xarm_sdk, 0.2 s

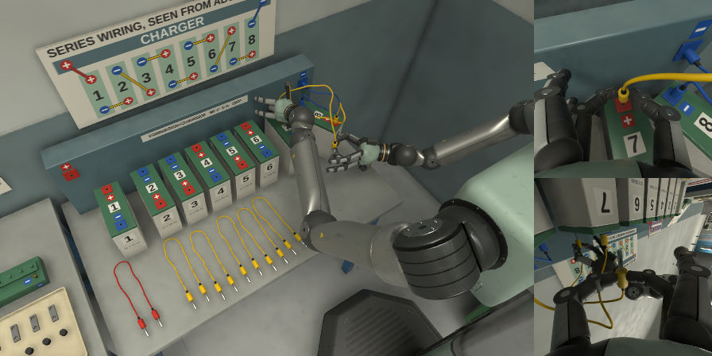R 573 -4 945, 63 78 -1, -78 63 -1, 9, tips 0 -15 128, 23 78 145, 0 11 130, -23 78 145. L 815 56 959, 83 -19 -53, -30 -95 -12, 9, tips 0 15 144, 23 -78 145, 0 -12 146, -23 -78 145. Base. Camera 4 614 1918, 48 -31 -82, -51 -86 2
right.set_servo_cartesian([573.0, -3.7, 944.8, -132.5, 89.2, -81.5])
right.set_gripper_position(60)
right.move_thumb(0.0, -15.4, 128.3)
right.move_index(23.0, 77.7, 145.4)
right.move_middle(0.0, 11.1, 130.2)
right.move_ring(-23.0, 78.0, 144.9)
left.set_servo_cartesian([814.8, 56.5, 959.4, -167.3, -57.0, -28.2])
left.set_gripper_position(62)
left.move_thumb(0.0, 15.2, 144.0)
left.move_index(23.0, -78.2, 144.6)
left.move_middle(0.0, -11.6, 145.6)
left.move_ring(-23.0, -78.1, 145.1)
base.move(0.0, 0.0, 0.0)

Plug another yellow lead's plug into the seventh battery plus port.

right.set_servo_cartesian([572.9, -3.6, 944.9, -130.5, 89.2, -79.5])
right.set_gripper_position(0)
right.move_thumb(0.0, -7.0, 123.9)
right.move_index(23.0, 77.6, 145.4)
right.move_middle(0.0, -2.8, 122.5)
right.move_ring(-23.0, 77.8, 145.0)
left.set_servo_cartesian([814.5, 57.8, 943.4, -167.3, -57.0, -28.1])
left.set_gripper_position(0)
left.move_thumb(0.0, -5.4, 134.0)
left.move_index(23.0, -78.0, 144.7)
left.move_middle(0.0, 19.1, 127.9)
left.move_ring(-23.0, -77.8, 145.3)
base.move(-0.1, 0.0, 0.0)
